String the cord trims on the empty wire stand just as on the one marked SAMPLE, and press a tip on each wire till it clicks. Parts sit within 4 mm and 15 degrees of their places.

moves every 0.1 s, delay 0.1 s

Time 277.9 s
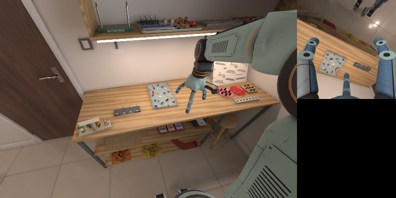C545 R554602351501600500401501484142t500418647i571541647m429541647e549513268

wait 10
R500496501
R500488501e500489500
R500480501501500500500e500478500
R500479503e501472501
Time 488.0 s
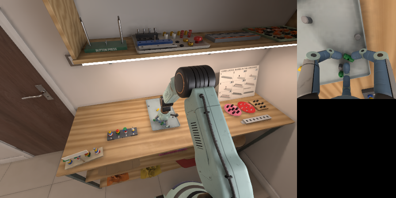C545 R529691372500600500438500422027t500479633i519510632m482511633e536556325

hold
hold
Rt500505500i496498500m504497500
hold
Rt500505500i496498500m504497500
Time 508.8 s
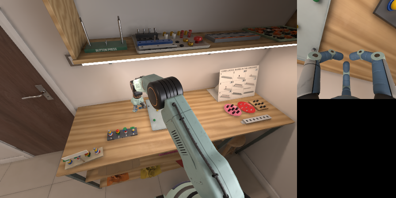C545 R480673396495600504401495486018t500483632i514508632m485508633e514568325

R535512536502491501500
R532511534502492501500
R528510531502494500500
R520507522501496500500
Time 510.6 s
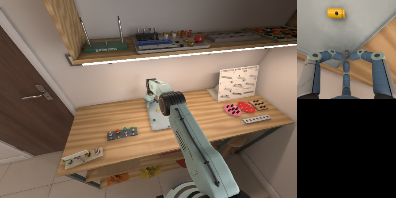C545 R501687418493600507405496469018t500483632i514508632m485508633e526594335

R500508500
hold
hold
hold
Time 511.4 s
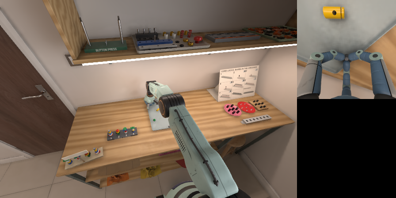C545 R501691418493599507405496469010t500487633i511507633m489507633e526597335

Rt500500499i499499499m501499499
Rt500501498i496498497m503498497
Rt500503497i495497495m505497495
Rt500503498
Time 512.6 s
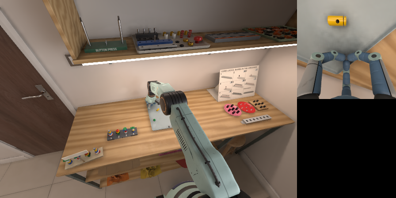C545 R504690416493599507405496469007t500488632i510506632m490505632e527593335

R505503497
hold
hold
Rt500502499i497498498m503499498
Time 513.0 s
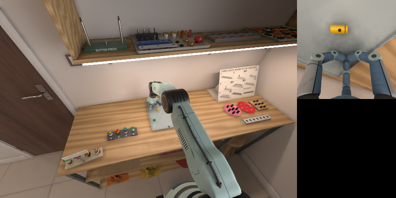C545 R507691415493599507405495469007t500488632i510506632m490505632e529589335

Rt500501499i499499499m501500499
Rt500499500i501501500m499501500
Rt500496500i503502500m497502500
Rt500495500i504502500m496502500
Rt500497500
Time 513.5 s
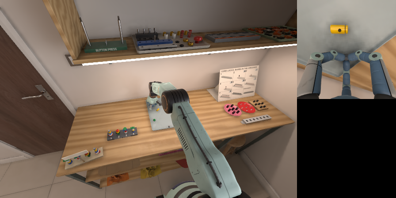C545 R507691415493599507405496469010t500487632i511507632m489506632e528589335

Ri502501500m497501500
hold
Rm499501500
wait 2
R500501500499500499500
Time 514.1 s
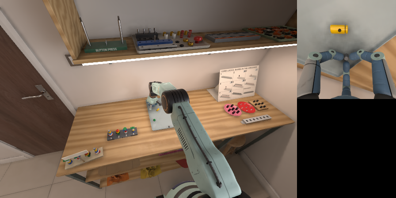C545 R507691415493599507405495469017t500484632i514508632m485508632e528590335

R500501500498500498500
R500502501497500497500
R500503500496500495500
R500503500496500495500
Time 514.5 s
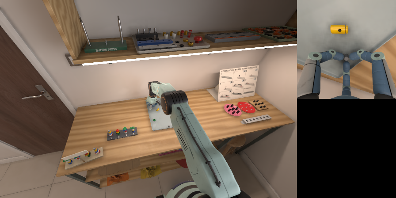C545 R507692415495600505405497469017t500484632i514508632m485508632e528593336

R500501500497500497500
hold
hold
hold
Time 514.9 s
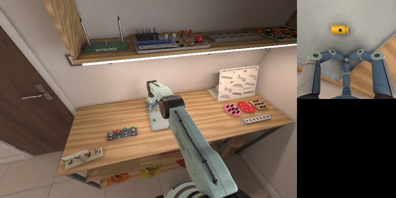C545 R507692415500600500405500469017t500484632i514508632m485508632e527600336

Rt500505500i496498500m504498500
hold
Ri496498500m504498500
Rt500504500i496497500m504498500
Rt500501499i498499498m502499498
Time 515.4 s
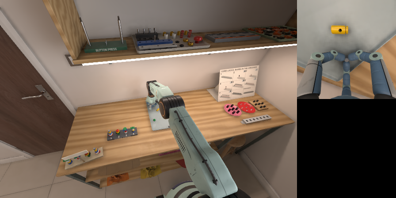C545 R507692415500600500405500469010t500488632i511507633m488507632e527600336

Rt500503497i494497495m505497495
Rt500505495i491495492m509495493
Rt500506496
hold
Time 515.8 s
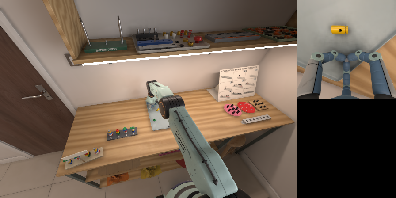C545 R507692415500600500405500469007t500489631i510506632m489506631e527600336

Rt500505497
hold
hold
R500494500
R498486498
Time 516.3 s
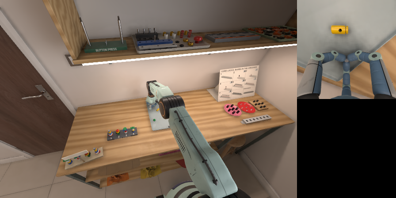C545 R507692415500600500405500469007t500489631i510506631m489506631e527600336

R491477490500501500500
R482473481500502500500
R473477470500505500500
R467485463499508500500
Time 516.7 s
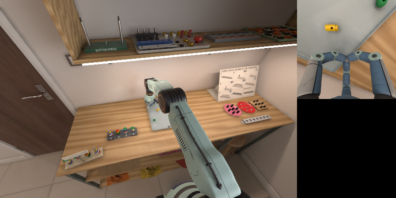C545 R501683410500600501404500472007t500489631i510506631m489506631e524587334

R464489460499510500500
R463490460499511500500
R464489460499512500500
R464489459499513500500
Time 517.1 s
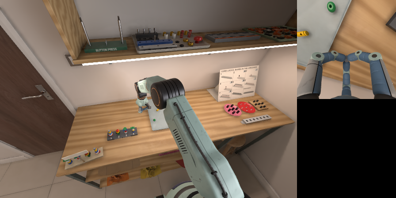C545 R486678393500600500401500487007t500489631i510506631m489506631e516570326

R464489460499513500500
R464490460499514500500
R464491460499514500500
R463491460499513500500
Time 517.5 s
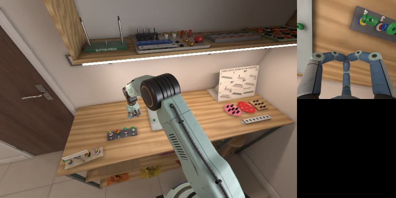C545 R470673375500600500400500507007t500489631i510506631m489506631e508560317

R463493460499512500500
R464495460499511500500
R466497463500510500500
R469499466500508500500
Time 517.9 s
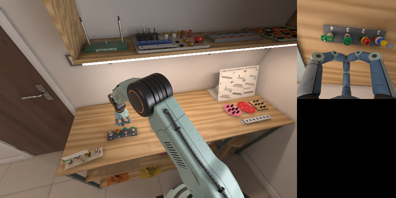C545 R454670358501600500403501525007t500489631i510506631m489506631e500554308

R476500474499505500500
R485499484
R494500493
R498500498
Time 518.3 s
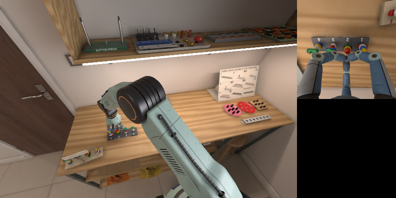C545 R445670348501600500405501531007t500489631i510506631m489506631e494553303

R500500500500501501500
hold
R500500501500500500500
hold
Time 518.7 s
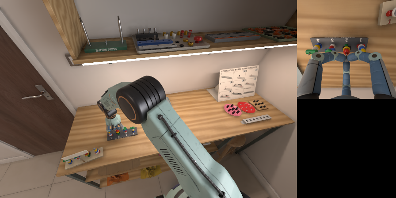C545 R445670348500600500405500532007t500489631i510506631m489506631e494553302

R500500500
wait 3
R500502500
R500504500
R500505500
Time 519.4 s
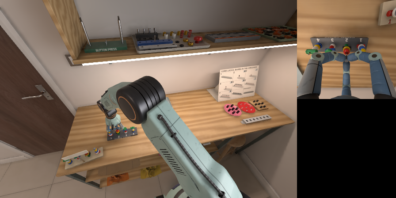C545 R445670348500600500405500531007t500489631i510506631m489506631e494553302

R500505500
R500505500
R500505500
R500505500
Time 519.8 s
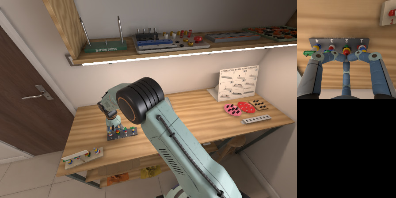C545 R445673348500600500405500531007t500489631i510506631m489506631e493555303

R500504500
R500503500
hold
hold
